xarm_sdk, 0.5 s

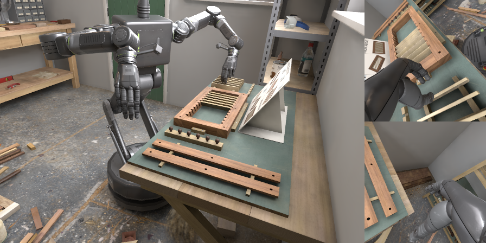R 590 -335 986, 0 0 -100, 91 -41 0, 96, tips 15 -12 123, 21 106 124, 4 106 125, -13 107 122, -28 104 102. L 270 416 872, -5 8 -100, -51 85 10, 28, tips 15 -26 124, 24 -68 125, 6 -69 126, -10 -40 66, -22 -39 60. Base. Camera 1270 -648 1333, -70 53 -47, 58 81 5
right.set_servo_cartesian([589.9, -334.5, 986.2, -179.9, -0.1, 65.9])
right.set_gripper_position(850)
right.move_thumb(14.9, -12.1, 123.1)
right.move_index(21.1, 105.7, 124.2)
right.move_middle(3.9, 106.3, 125.3)
right.move_ring(-12.5, 106.7, 121.6)
right.move_little(-28.2, 104.4, 102.2)
left.set_servo_cartesian([270.2, 416.0, 872.0, 174.4, 0.1, -149.0])
left.set_gripper_position(247)
left.move_thumb(14.8, -25.6, 124.2)
left.move_index(24.0, -68.1, 125.2)
left.move_middle(6.0, -68.9, 125.6)
left.move_ring(-9.7, -40.4, 65.9)
left.move_little(-21.7, -39.0, 59.9)
base.move(0.0, 0.0, 0.0)

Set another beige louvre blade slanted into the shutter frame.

right.set_servo_cartesian([590.3, -333.9, 986.4, -179.9, -0.1, 65.9])
left.set_servo_cartesian([258.4, 431.9, 852.5, 176.0, -0.1, -149.1])
left.set_gripper_position(249)
left.move_thumb(14.8, -25.4, 124.4)
left.move_middle(6.2, -68.1, 125.4)
left.move_ring(-9.7, -40.4, 65.8)
left.move_little(-21.5, -39.0, 60.0)
